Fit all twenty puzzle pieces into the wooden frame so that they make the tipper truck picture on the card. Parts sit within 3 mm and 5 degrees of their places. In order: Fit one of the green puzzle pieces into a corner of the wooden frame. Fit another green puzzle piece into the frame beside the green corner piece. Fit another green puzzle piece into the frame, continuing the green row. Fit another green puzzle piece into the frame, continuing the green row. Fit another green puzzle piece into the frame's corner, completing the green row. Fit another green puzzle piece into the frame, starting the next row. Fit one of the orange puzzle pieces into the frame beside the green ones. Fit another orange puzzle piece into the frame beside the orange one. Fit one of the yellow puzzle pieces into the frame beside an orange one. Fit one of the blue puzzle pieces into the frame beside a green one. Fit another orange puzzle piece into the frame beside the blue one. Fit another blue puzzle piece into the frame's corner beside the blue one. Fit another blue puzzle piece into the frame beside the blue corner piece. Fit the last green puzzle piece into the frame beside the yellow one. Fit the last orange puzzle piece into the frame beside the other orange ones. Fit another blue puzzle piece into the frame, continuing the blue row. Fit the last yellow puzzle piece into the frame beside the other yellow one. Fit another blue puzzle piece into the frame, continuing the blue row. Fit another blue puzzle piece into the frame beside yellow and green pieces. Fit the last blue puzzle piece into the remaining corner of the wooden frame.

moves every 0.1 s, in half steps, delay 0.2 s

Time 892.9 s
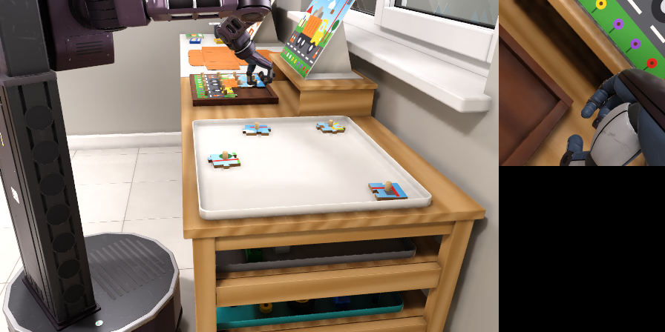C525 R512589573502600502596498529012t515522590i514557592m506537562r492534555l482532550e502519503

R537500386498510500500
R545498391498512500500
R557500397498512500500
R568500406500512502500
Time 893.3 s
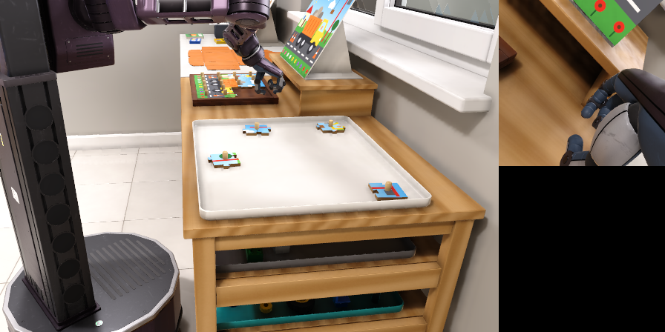C525 R519589549501600501597499523012t515522591i514557592m506537562r492534555l482532550e500520480

R583500421500512500500e475506444
R594498436498514500500e488498475
R601502456498514500500e502496502
R600506476500512500500e514498529
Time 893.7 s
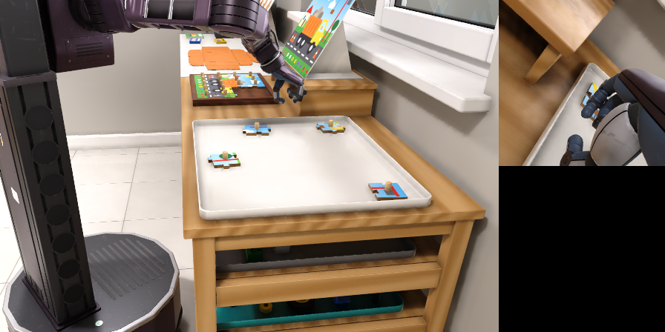C525 R533589530500600501599500515012t515522591i514557592m506537562r492534555l482532550e494522463

R589514492500510498500
R570520502500508498500
R546526507
R526526508498502500500
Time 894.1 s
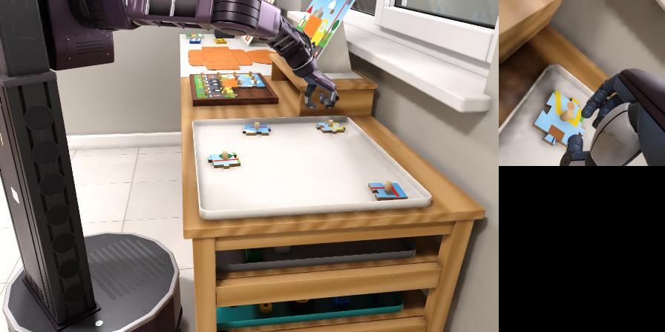C525 R553590524500600501600500507012t515522590i514557592m506537562r492534555l482532550e496522467

R510518505
hold
hold
hold
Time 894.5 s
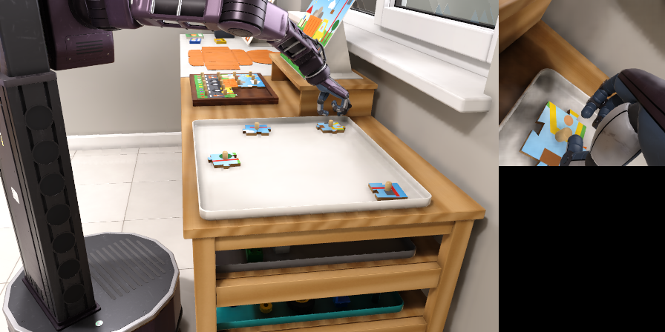C525 R560595524499600500600501505012t515522591i514557592m506537562r492534555l482532550e498523474

hold
R498508500500500498500
R496518500t500502500i500499500
R496526500t500503499i500497499
R498528502t500504500i501495500
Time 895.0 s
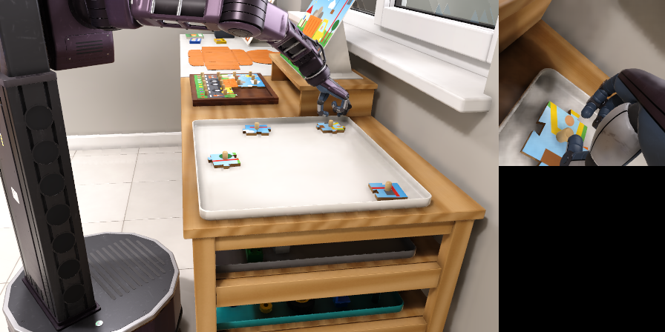C525 R559596524500600500600500505012t515522590i514557592m506537562r492534555l482532550e498523474

R498522502t500504500i501495500
R498512502i501496500
Ri500495500
Rt500502500i500495500
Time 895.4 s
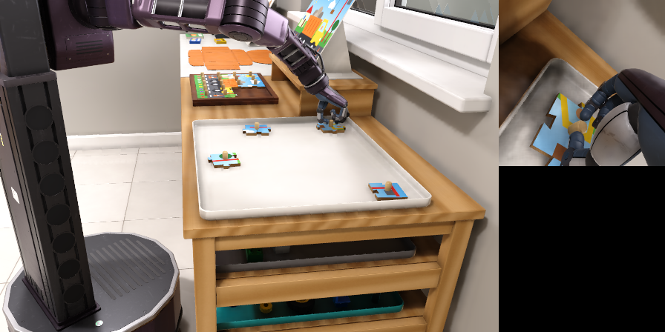C525 R559601524500600500600500505006t515526590i515553592m506537562r492534555l482532550e499526475

R498498500t500498500i499500500
Rt500500499i500499499
Rt501503498i501497498m500500497r500500498l500500498
R498490500t500503498l501500498
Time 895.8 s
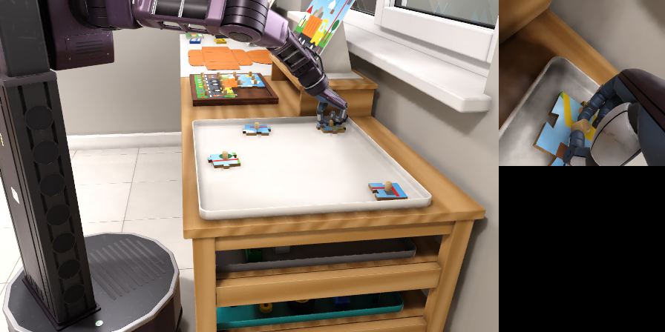C525 R559602525500600500600500505004t515527591i515549592m506537562r492534555l482532550e499526476

R498472500t500504499i501496499r500500497
R488454501500496500500m500500497l501500498
R468442504500490500500r500500498
R439446510500478500500t500504499i500496498m500500497r500500498l500500498
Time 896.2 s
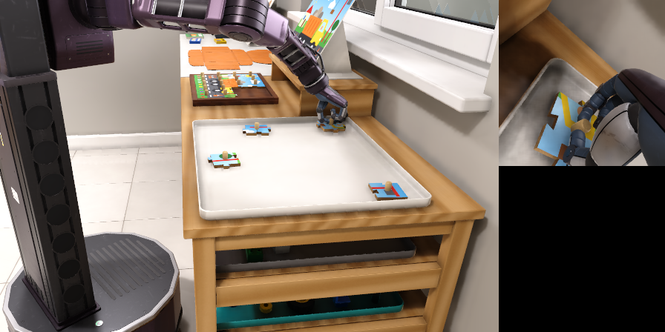C525 R559600524500600500600500505003t515527590i516548591m506537559r492534553l483532548e499525475

R411460516500466500500t501504499i500495498m500500497r500500498
R394478523500456500500r500500498
R388490531500450502500
R391496541500446502500t501505498r499501499l500501499
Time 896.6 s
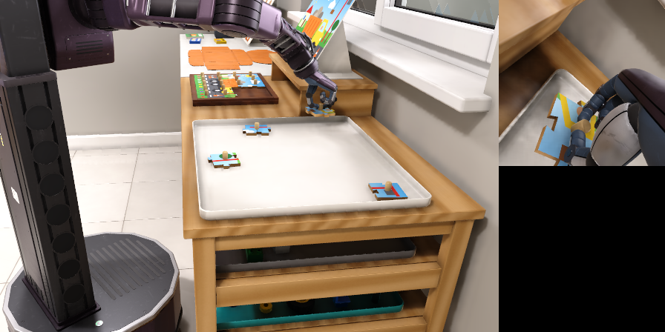C525 R549590526501600500598499518002t514527590i515548592m506537556r492534551l483532546e495522465

R395500552500444502500
R402502562500440502500
R409502574500438502500
R421500585500436502500r500501499l500501499
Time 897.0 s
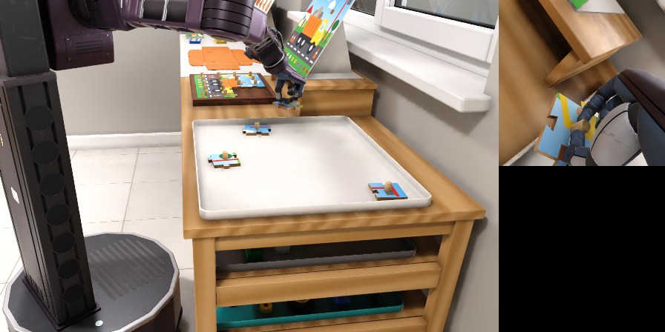C525 R527588533501600500586499552002t515527590i515548592m506537554r492534549l482533545e491524459

R432500596502436502500
R449500605502438502500e535470586
R463500610500440500500
R479498613500442500500
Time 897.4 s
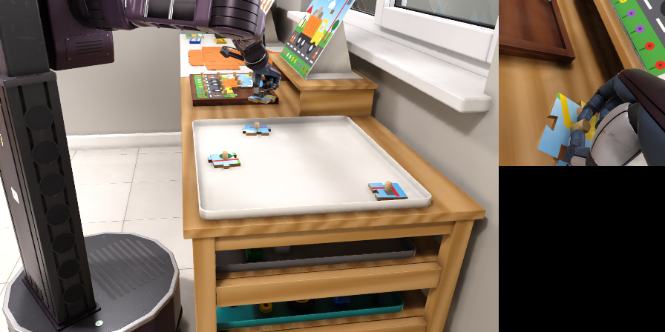C525 R511589550500600500556500583002t515527590i515548592m506537554r492535549l482534544e495523466

R489502614500444500500e521492608
R501500612502450500500e513502607
R507500609502454500500e507520605
R510502597502462500500
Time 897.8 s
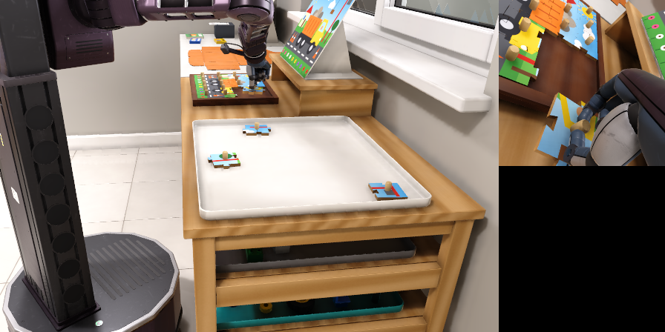C525 R506589572500600499518501598002t515527590i515548592m506537554r492535548l482534544e502517488

R511512579502468500500
R509524553502478500500
R504530526
R500524506500498498500
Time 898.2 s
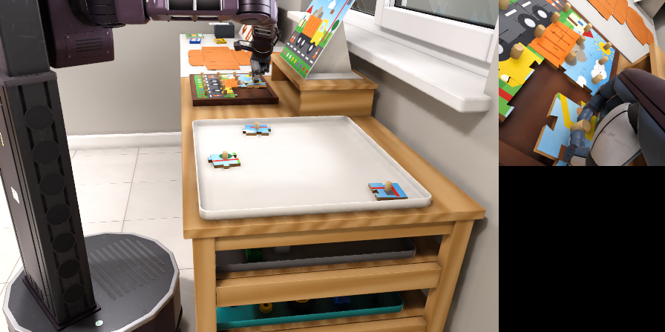C525 R508590591499600500490500600002t515527590i515548592m506537554r492535548l482534544e502523507

R498512500
hold
hold
hold
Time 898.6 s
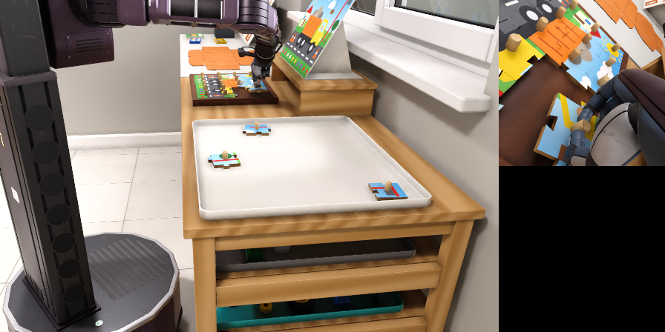C525 R509595595500600500485500599002t515527590i515548592m506537554r492535548l482534544e501528512

R498508498506500498500
R498516498510500497500
R496520498
R496514500t501503499i501497498
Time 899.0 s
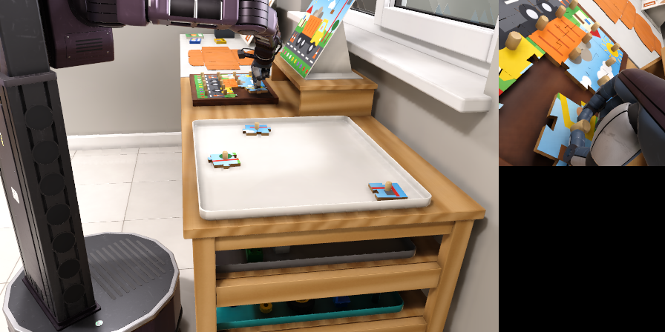C525 R509596595500600502486498599002t515527590i515548592m506537554r492535548l482534544e501528511

R498508502t500501500i500499500
Rt500499500i500501500
Rt500497500i500503500
Rt500495500i500505500
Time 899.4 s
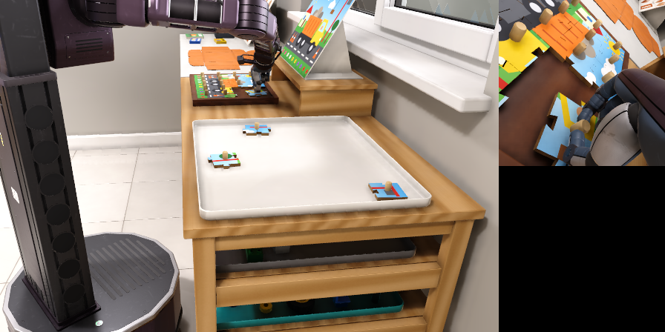C525 R509599595501600505486496599003t515527591i515548592m506537554r492535548l482534544e501531510

Rt500493500i499509499m500499504r500500502l500499503
Rt500497500i499507500m500500505r500500503
Ri499503500m500500505r500499503
Rm500500504r500500502
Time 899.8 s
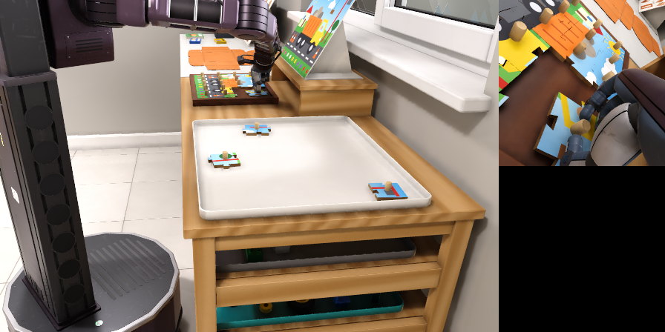C525 R509599595501600504486496599012t515521591i515555592m506536556r492535549l482534545e501531510

Rt500501500r500500502l500500501
R496496500m500500502r500500502l500500501
R496486500l500500501
R498476500r500500502l501500501
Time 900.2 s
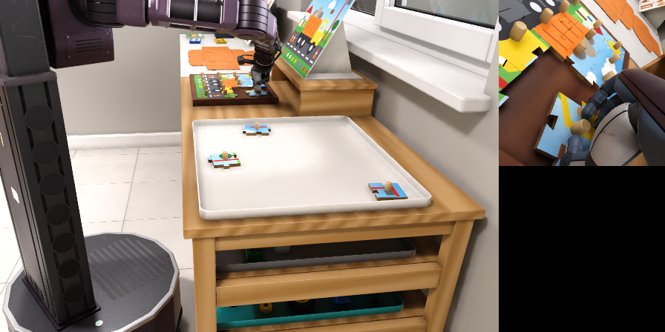C525 R509599595501600504486496599012t515521591i514557592m506536561r492535552l481533547e501531510

R498462500l501500501
R498456500l500500501
R498462500r500499501l500500501
R498472500l500500501
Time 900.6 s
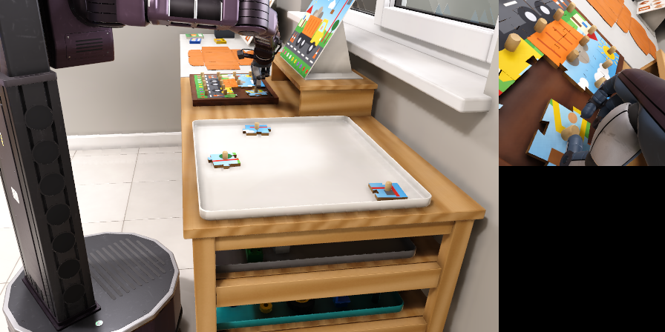C525 R509593595501600505486496599012t515522591i514557592m506537562r492535554l482533548e501528509

hold
R498494500
hold
hold
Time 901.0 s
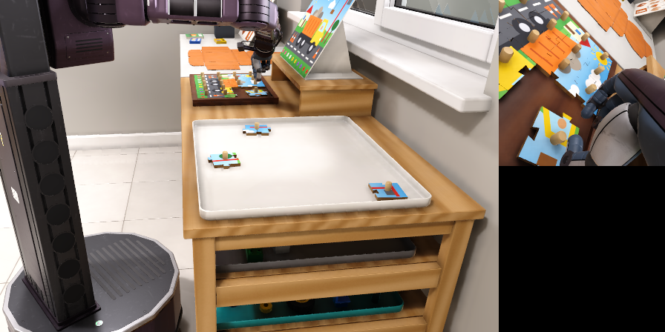C525 R509589595501600504486496599012t515522591i514557592m506537562r492534555l482533550e502526508

B503504500
B510514500
B519527500
B525537500
B528540500
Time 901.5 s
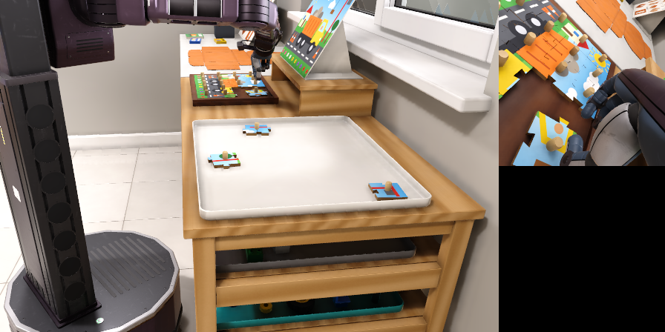C525 R509588598501600505486495599012t515522591i514557592m506537562r492534555l482533550e501526511

B525536500
B517524500
B507511500
hold
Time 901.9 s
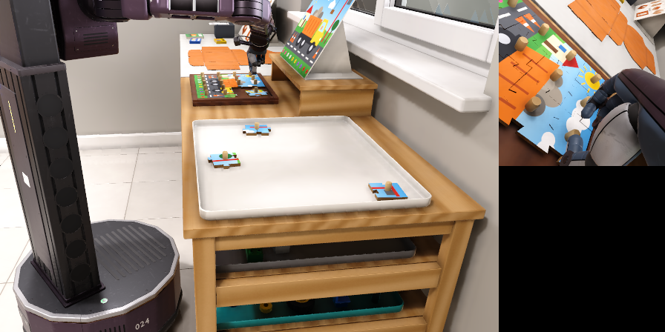C525 R506589619501600504485496599012t515522591i514557592m506537562r492534555l482533550e499526530

hold
hold
hold
hold
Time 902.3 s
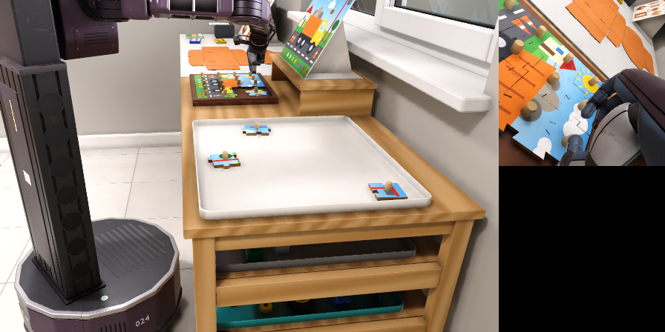C525 R506588619501600505486496599012t515522591i514557592m506537562r492534555l482533550e498525532

hold
R498498498500502500500
R499498488500508500500
R502498472498516500500
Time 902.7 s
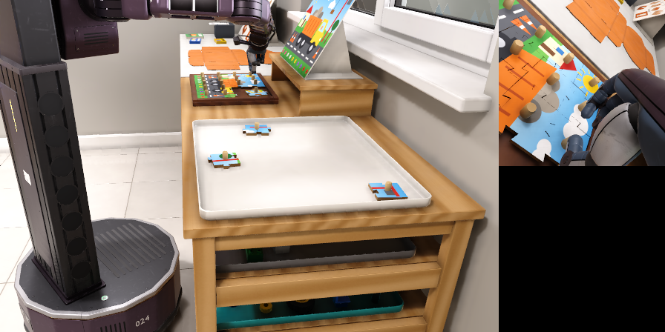C525 R505589619501600504486496599012t515522591i514557592m506537562r492534555l482533550e498526533

R505498452496528500500
R508498440498536502500
R508500430498542502500
R508500428498544502500
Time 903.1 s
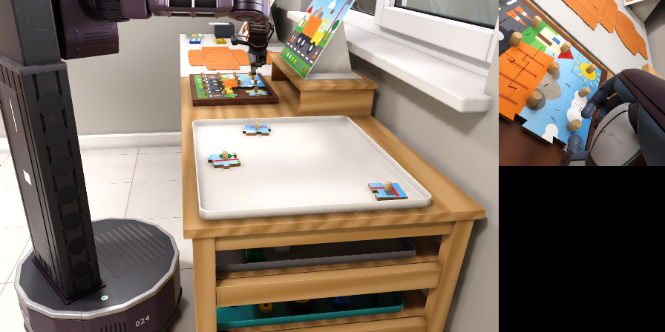C525 R507589613502600503500497600012t515522591i514557592m506537562r492534555l482533550e499522528

R508500434498540502500
R505502446498534502500
R504508462496524502500
R502512476496516502500
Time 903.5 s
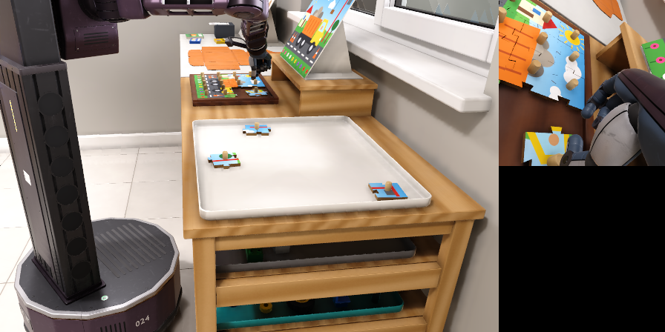C525 R509589599501600502527498596012t515522591i514557592m506537562r492534555l482533550e498519516

R501508490
R498502496
hold
hold
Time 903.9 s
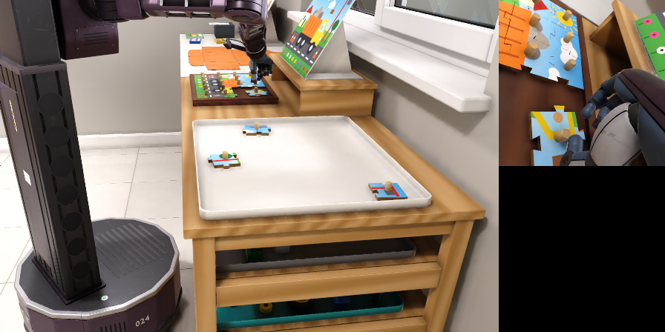C525 R509591594500600500537500593012t515522591i514557592m506537562r492534555l482533550e498521511

hold
R500506502
R500514504
R500520502
R498520502t500501500i500499500e502508504
R498524500t500503499i501496499m500500499r500500499e502506506
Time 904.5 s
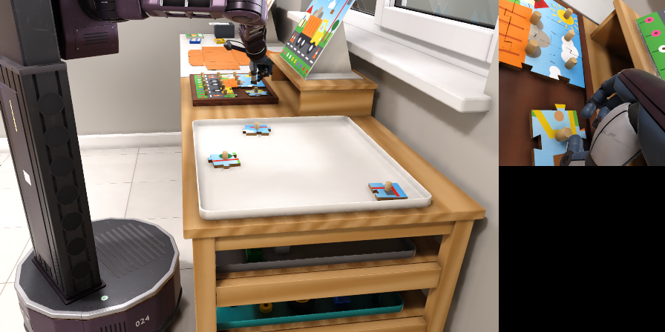C525 R510592595500600500537500593012t515522591i514557592m506537562r492534555l482533550e498521511

R498526500t500505500i501495500m500500501r500500501
R498522500i501495500r500500501
R498512500i500495500
Rt500502500i500495500
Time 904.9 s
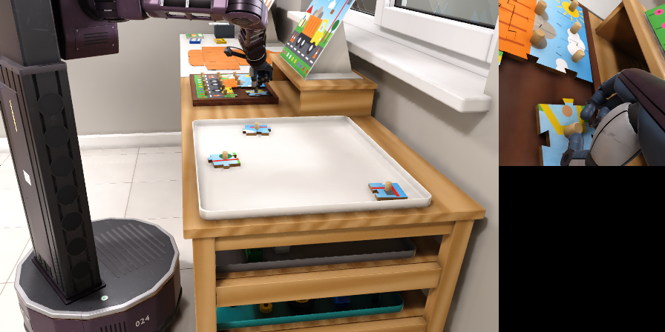C525 R510597595500600500537500593008t515525590i515553591m506537562r492534555l482533550e498523513

Ri500495500
Rt500499499i500499499r500500499
Rt500502498i500497497m500500498r500500498l501500499
Ri501497498m500500497r500500497l501500498
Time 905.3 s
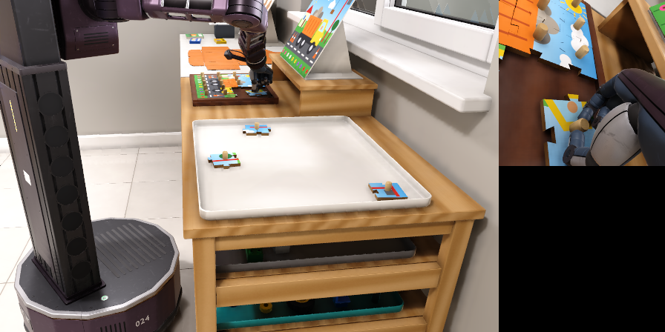C525 R510599595500600500537500593003t515527591i515549592m506537563r492534556l482533550e498524513

R498490502t501504499i501496499
R498472502m500500497r500500497l500500498
R494460502500494498500t501504499m500500497l500500498
R490456503500480498500t500505498i500496498r500500498
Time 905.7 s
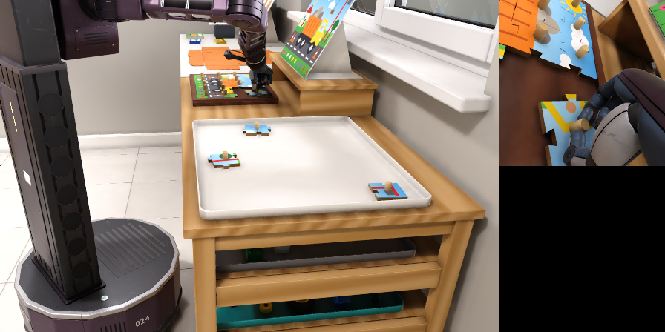C525 R510598595500600500537500593003t515527590i516548591m506537560r492534553l482533548e498524513

R485464509500462500500m500500497r500500498l500500498
R481476515500446500500
R479488517500438500500
R477494517500434500500t501504499i501495498m500501498r500501499l500501499
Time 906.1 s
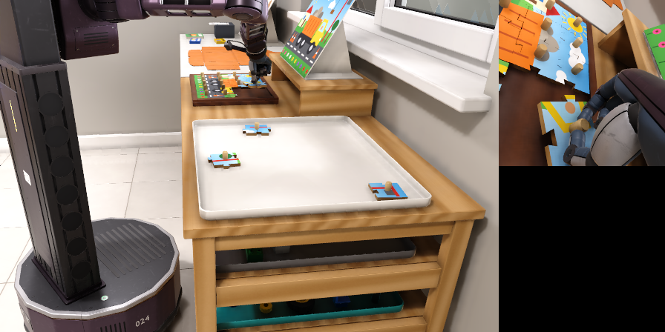C525 R508590595500600500524500597002t514527590i515548592m506537557r492533551l482533546e498519512

R477496517500434500500
R477498517500434500500
R477500517500434500500
R477502517502434500500r500501499
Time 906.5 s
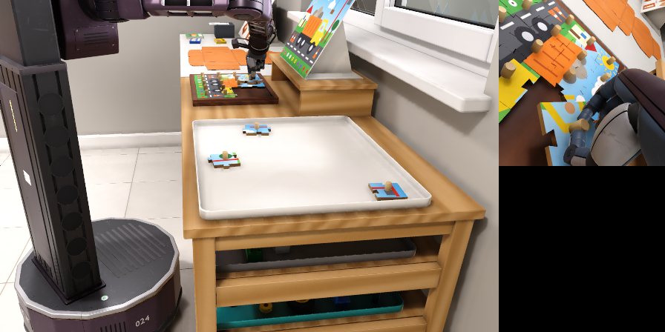C525 R504589599501600500481500598003t515527590i515547592m506538554r492534549l482534544e498521516

R477504517502436498500e501520550
R477506515500440498500e499514552
R479506513500444498500e497512550
R483508511500454500500
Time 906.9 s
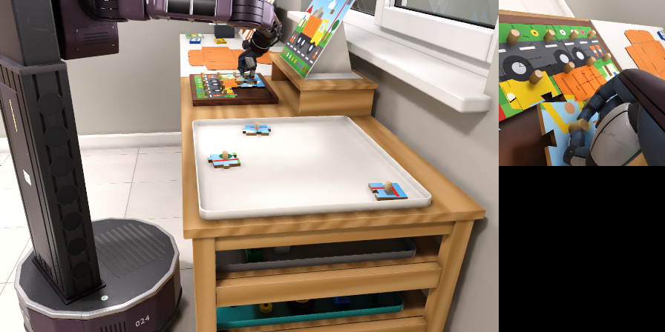C525 R500589602500600501440500580003t515527590i516547592m506538554r492535549l482534544e499527524

R488512507500464500500
R490518505500476500500
R494516504500486498500
R496508502
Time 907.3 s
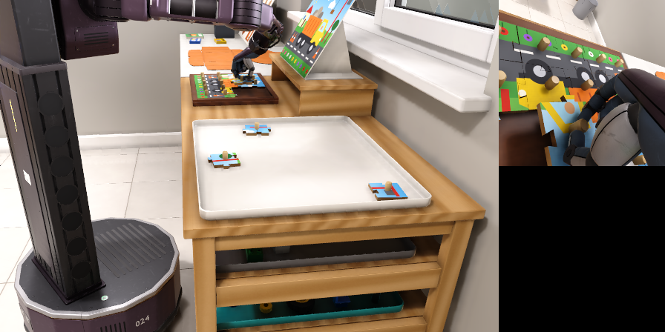C525 R497591604500600501417500555003t515527590i516547592m506538554r492535549l482534544e498530533

hold
hold
hold
R500504500502510506500
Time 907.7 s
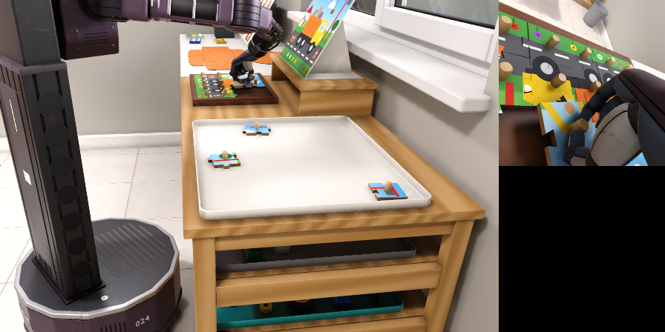C525 R496594605501600501413500550003t515527590i516547592m506538554r492535549l482534544e497531535

R500508498505518510500
R498510498503516508500
R498508500502506502500
R498508502
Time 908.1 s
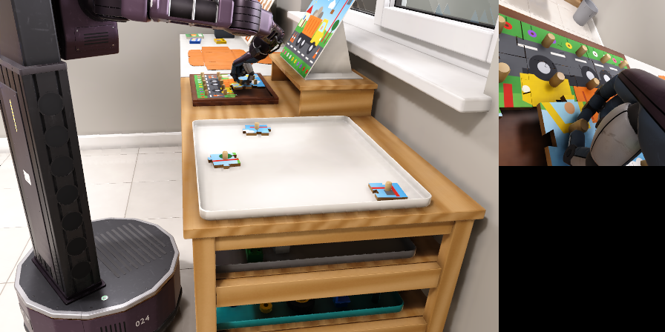C525 R496595604497600503418495556003t515527590i516547592m506538554r492535549l482534544e497533534

R498506502
R498508500
R498508500
R496506500
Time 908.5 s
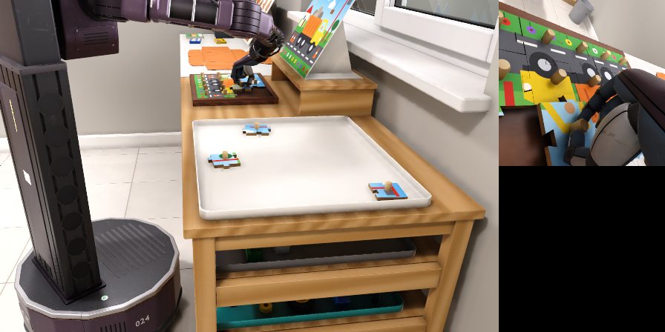C525 R496597605496600503418495557003t515527590i516547592m506538554r492535549l482534544e497534533

hold
hold
hold
R498502500
R498506500500502500500t501503499i501497498
